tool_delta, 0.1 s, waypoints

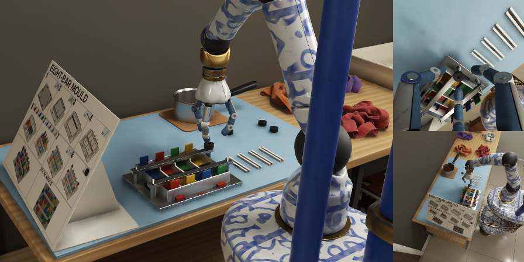R 61 598 1319, 0 100 1, 68 0 -74, 57, tips 0 -36 146, 31 18 146, -32 18 146. Base. Camera 701, 2 41 91, 100 -4 0

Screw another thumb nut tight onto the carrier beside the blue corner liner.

R557465496500500421501t500500500i501500500m499501500 B500499500
